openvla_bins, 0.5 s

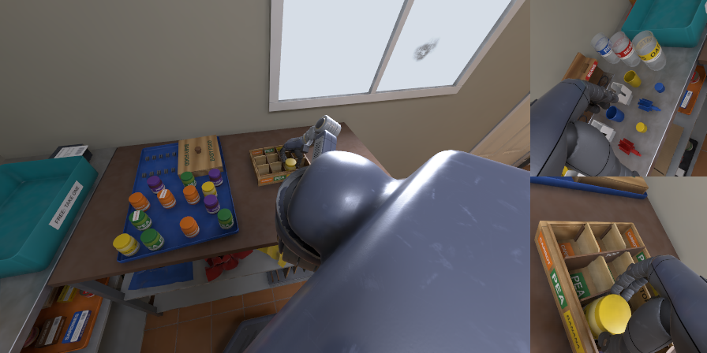R 113 -66 851, 0 68 74, -81 -43 40, 47, tips 15 16 125, 24 77 125, 6 78 126, -10 42 56, -22 42 51. L -528 324 129, 0 68 73, 90 32 -29, 96, tips 15 12 123, 21 -106 124, 4 -106 125, -13 -107 122, -28 -104 102. Base. Head -56 47. Camera 662, 0 -68 -73

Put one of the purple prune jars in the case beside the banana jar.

114 114 101 128 123 125 149 128 125 128 128 131 128 128 131 128 128 127 133 128 126 131 128 128 128 128 128 128 255 128 128 128 128 128 128 128 128 128 128 128 128 128 128 128 128 128 128 128 128
